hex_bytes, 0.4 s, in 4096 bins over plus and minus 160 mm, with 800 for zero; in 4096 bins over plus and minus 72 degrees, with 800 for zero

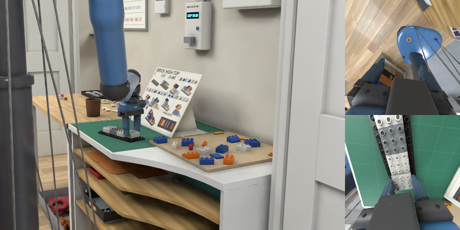R -166 418 1746, 0 100 0, 71 0 71, 46. L -573 352 1535, -2 100 -8, 90 -1 -43, 94. Base. Camera 451, 0 19 98, 100 -1 0

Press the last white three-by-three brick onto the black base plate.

80B8018348008008009C0800800800800800800000800800800
